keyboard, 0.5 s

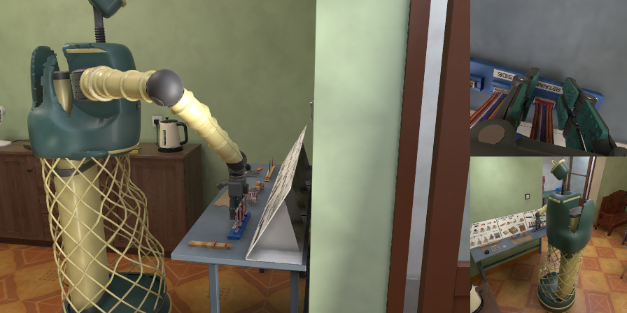R -6 629 1558, -1 100 1, 22 0 98, 36. Base. Camera 675, -1 24 97, 100 2 0

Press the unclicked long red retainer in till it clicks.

> a2 r6 x1
